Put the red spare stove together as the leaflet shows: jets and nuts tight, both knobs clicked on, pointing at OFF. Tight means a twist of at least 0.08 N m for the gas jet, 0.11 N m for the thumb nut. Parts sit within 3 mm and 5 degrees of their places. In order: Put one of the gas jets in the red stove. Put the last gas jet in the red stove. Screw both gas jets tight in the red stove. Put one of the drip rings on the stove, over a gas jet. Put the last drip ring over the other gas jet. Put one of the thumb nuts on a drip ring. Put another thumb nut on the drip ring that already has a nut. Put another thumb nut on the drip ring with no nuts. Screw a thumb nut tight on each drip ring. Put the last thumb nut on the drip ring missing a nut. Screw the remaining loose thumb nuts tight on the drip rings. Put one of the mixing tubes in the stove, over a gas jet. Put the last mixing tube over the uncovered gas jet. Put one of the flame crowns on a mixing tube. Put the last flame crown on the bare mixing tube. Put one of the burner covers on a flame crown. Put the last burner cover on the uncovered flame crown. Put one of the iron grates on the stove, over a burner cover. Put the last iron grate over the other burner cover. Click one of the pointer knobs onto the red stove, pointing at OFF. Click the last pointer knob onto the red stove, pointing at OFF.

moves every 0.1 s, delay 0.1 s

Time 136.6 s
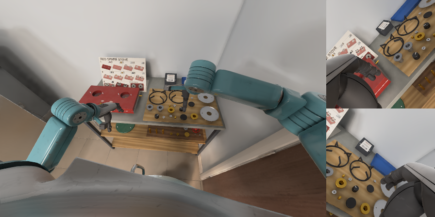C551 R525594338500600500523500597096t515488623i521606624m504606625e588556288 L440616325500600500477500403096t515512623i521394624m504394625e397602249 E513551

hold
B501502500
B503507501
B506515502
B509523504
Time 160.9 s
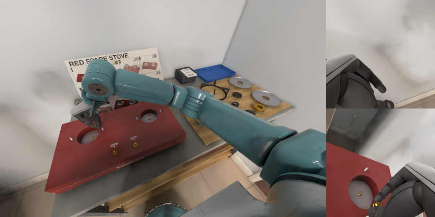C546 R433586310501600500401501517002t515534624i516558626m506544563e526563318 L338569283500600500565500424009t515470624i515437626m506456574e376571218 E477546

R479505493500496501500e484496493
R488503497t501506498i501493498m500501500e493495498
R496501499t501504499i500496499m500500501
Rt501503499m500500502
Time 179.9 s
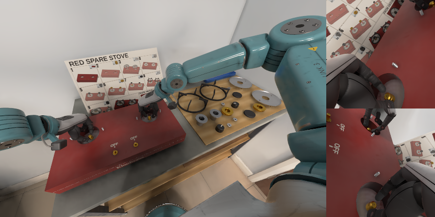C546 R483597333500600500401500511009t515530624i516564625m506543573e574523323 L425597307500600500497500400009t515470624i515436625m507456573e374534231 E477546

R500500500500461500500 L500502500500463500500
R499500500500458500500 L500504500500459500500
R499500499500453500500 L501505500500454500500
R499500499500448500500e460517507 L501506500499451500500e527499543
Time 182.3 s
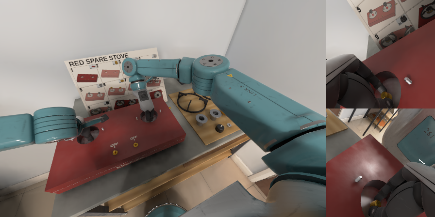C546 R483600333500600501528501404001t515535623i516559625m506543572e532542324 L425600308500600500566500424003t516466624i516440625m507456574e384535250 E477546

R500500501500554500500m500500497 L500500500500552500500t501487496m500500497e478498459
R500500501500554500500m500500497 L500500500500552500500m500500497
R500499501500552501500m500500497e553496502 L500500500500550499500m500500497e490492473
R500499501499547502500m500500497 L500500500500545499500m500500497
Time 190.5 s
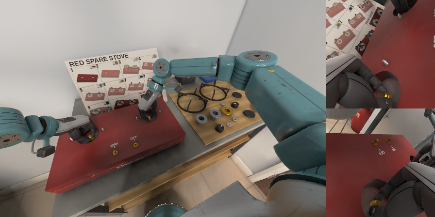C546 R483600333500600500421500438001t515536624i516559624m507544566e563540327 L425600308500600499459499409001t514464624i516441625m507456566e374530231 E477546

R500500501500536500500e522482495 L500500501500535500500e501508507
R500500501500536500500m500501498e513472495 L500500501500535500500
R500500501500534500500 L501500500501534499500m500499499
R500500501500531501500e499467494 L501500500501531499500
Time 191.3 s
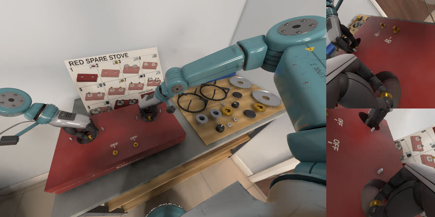C546 R483600332501600500404501527001t515536624i516559624m507545563e573523323 L426599307501600500402501478002t516465624i516441625m507455563e377538239 E477546

R500500501500540500500 L501500500500538501500
R500500501500546500500 L500500500500544501500e525504535
R500499501501551500500 L500500500500549501500
R500500501501554501500 L501501500500552501500
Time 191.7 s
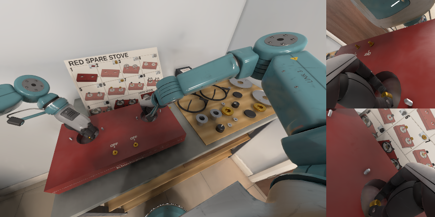C546 R483600332501600499437501578001t515536624i516559624m507545563e570530325 L426599308500600500407500536002t516465624i516441625m507455563e384541251 E477546

R500500501501555500500e451504503 L501501500499552501500e534499534
R501499501500555500500e448498499 L500501500499552501500
R501499501500554499500 L500500500500548501500
R501500500500554499500e453498493 L500500500500530501500
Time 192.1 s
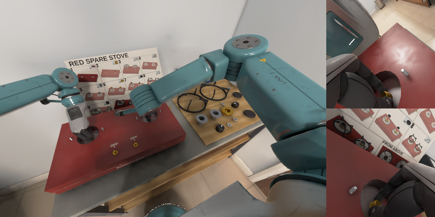C546 R483600332499600499510501599002t515535624i516559624m507545562e551532327 L426600308501600500456501590002t516465624i516442625m507455563e398541265 E477546

R500500500500549499500e458488490
R500499500501530499500t503515495i502490497e472485491 Lt499486495i502512496
R501499500501511499500 L500500500
R501500500500502500500
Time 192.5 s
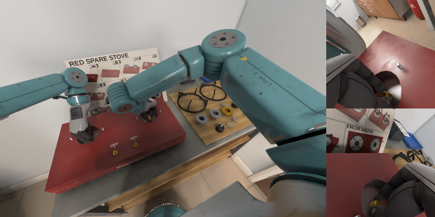C546 R483600332500600500561500579002t515535624i516559624m507545562e535529324 L426600308500600500472501596002t516465624i516441625m507455563e402540268 E477546

hold
Rt503514495 Lt500487496
R501499501t501507498i500495498 Lt500494498i501506498
R501498501t500499500i500501500 L500499500t501500500i500499500
R500497501500486500500 L500497500500487500500t500501500
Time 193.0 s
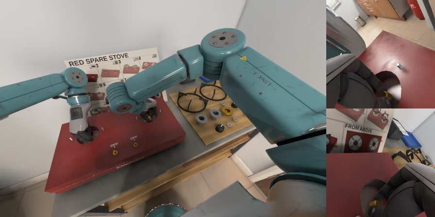C546 R483600332500600500562500579002t515535624i516559625m507545562e535528323 L426600308500600500472500596002t515465624i516441625m507455563e402540268 E477546

R500495500500465500500t500499500i500502500 L500495500501467500500t500501500i500499500e482498487
R501494500500451500500t500499500i500502500 L500495500501453500500t500502500i500498500e473498479
R501495500500447500500 L499495500500448500500t500502500e468498471
R500497500500446500500i500499500 L499496500499447500500e467498467
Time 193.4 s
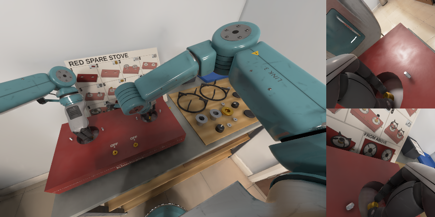C546 R483598333500600500525500597006t515532625i516561625m507545562e543525325 L426598308499600501437499578005t516467624i516439625m507455563e396540263 E477546

R500498500499446500500i500499500 L499498500500447500500t500502500i500499500m500499503e467497463
R500499499499446500500t500498500i499501501m500499505 L500500500500448499500m499500505
R500500500500445501500m500499506e546500495 L500500500501448499500i500499500m500503506e473495460
R500500500500450501500i499502501m500499504 L499500500501452499500m500502506
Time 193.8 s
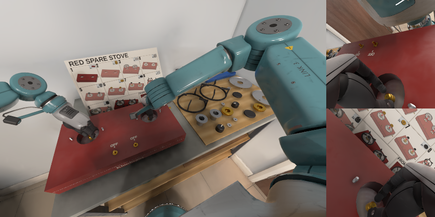C546 R483597333501600500450501587006t515532625i516561625m507544563e563523325 L426597308499600499401499514009t515469624i516437625m507455566e382539249 E477546

R500500500499458501500i500501500m499500506e520490494 L499499500501459499500m500499504
R500500500499463500500 L499500500500464499500m499499504
R500499501500466501500m499500505 L500500500500467499500e493483480
R499500502500469501500m500500502e505511502 L500500500500470500500
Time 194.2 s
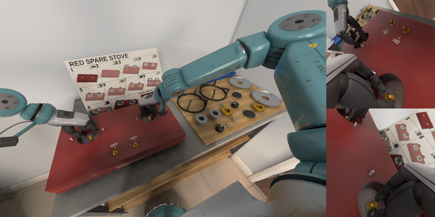C546 R483598332501600500408501539008t515530625i516563626m506543571e572520323 L425597308500600499411499454009t515470624i516436625m506456572e375535236 E477546

R499500502500470500500i499500500m500500502 L500499500500471500500m500500501e499477489
R500500500500470500500 L500500500500471500500m500500501
R500500499500468500500e503516503 L500500499500470500500e501487495
R500501499500466500500e493528506 L501500498500469500500e498503496
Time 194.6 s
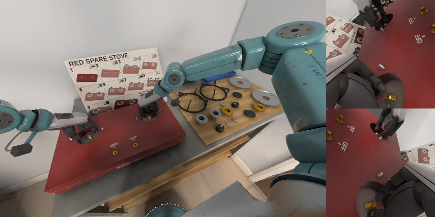C546 R483597333500600500400500497008t515530625i515564626m506543574e574526324 L425597308500600499439499421008t515470624i516436625m506456574e375526231 E477546

R499500500500465500500 L500500500500467500500e496517498
R500501500499461500500 L499500501500462500500e497521503
R499500500500454500500 L499500501501455500500
R499500500500449500500 L500501501501450500500
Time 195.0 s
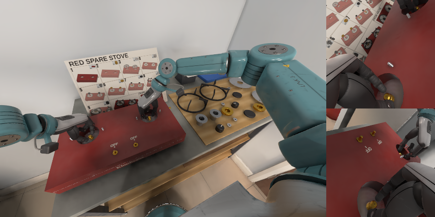C546 R483597333500600500415500448008t515530625i515564626m506543574e568537326 L425597307500600498483498402008t515470624i516436625m506456574e374531231 E477546

R500501500500447500500e449508502 L500502501501448500500e517501537
R500502500501446500500 L500504500500448500500
R499503500501446499500 L500505500500448501500e528500545
R499504499501446499500 L501505499500460501500e526497536
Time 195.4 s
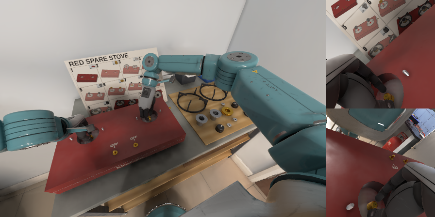C546 R483597333499600499473499404008t515530625i515564626m506543574e549541327 L425598308501600500553499415008t515470624i516436625m506456574e380533244 E477546

R500506500501446499500 L501503499500480501500
R500504500501460499500
R500502500502480499500
hold
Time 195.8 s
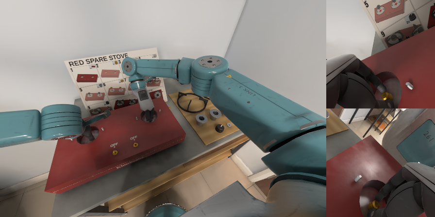C546 R483599332499600498542499409008t515530625i515564626m506543574e530543323 L425599307501600501580500440008t515470624i516436625m506456574e386532253 E477546

hold
hold
hold
hold
L500501500
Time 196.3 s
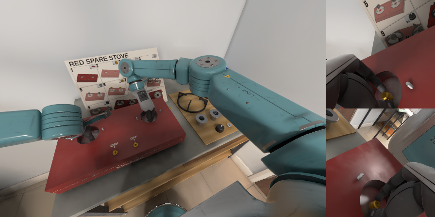C546 R483599332500600500547500412008t515530625i515564626m506543574e530542323 L425599307500600501579500439008t515470624i516436625m506456574e386532253 E477546

hold
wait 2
R500501500t501504500i501496500 L500501501t500497500i500503500
R500502500t501506500i501494500 Lt500495500i500505500
Ri501494500 L500501500i500505500
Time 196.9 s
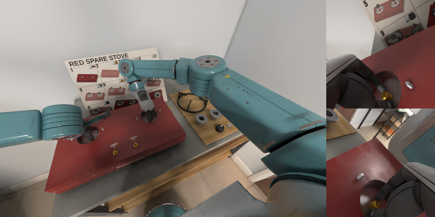C546 R483599332500600500547500412007t515531625i515563626m506543574e530542323 L425600308500600501579500439008t515469624i516437626m506456574e386532253 E477546

Rt500501500i500498500 Lt499498500i500505500
Rt501506498i501493498m500500499 Lt500497499i500504499
R500501500500504500500t501511496i502488495m500500497e501497501 L500500500499504500500t500492497i501509496m500500498
R500501500500522500500t501515495i502484494e514498505 L500501500499521500500t501486495i502514494m500500497
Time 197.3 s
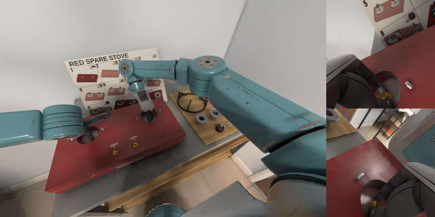C546 R483600332500600500547500412003t515534625i516560626m506543574e530542323 L425600308500600501579500439004t515467625i515440626m506456574e386532253 E477546

R500500501500541500500m500500497 L500500500500540500500m500500497
R500500501500551500500m500500497 L500500500500550500500m500500497e474497459
R500500501500554500500m500500497 L500500500500552499500m500500497
R500500501500553501500t503513496m500500497e552497507 L500499500500551499500m500500497
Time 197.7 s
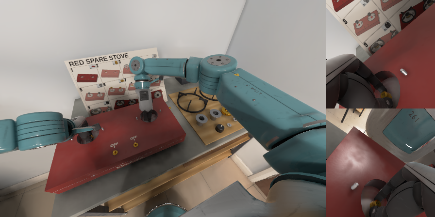C546 R483600332501600501500501400001t514535624i516559625m506544570e540543326 L425600308500600499543499410002t515465624i516441625m506456571e379532243 E477546

R500500501500551501500 L500500500500549499500m500500497e489495473
R500499501499545501500t504513496m500500497 L500500500501544499500e495488483
R500499501499539501500 L499499500501538499500m500500497
R500500501500536501500i502486495m500500497 L499500500500534500500
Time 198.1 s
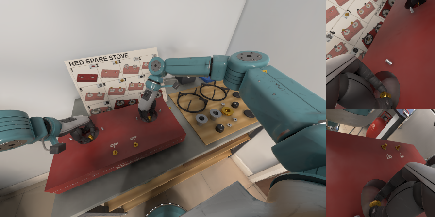C546 R483600332501600500434501425001t514535624i516559625m506544567e560540327 L425600308500600499475499403002t515465624i516441625m506456567e374529231 E477546

R501500501500535501500e527486495 L499500501500533500500t502488496i502514495m500500497
R501499501500535501500m500501498 L500500501500533500500
R500500501501534500500e516473494 L500499501500533500500m500499498
R500500501501533500500 L500499501500532500500
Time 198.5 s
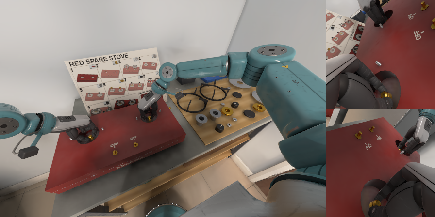C546 R483600333501600500406500466001t515535624i516559625m506544564e571535326 L425600308500600499433499426002t516465624i516441625m506456564e375530232 E477546

R501500501500531501500e500466494 L500499500501530499500e504513513
R501500500500529501500e497473494 L500500500501528499500
R501500499499528500500e499488497 L501500501500528500500e505505509
R501500499499531500500e506511501 L501500501500531501500
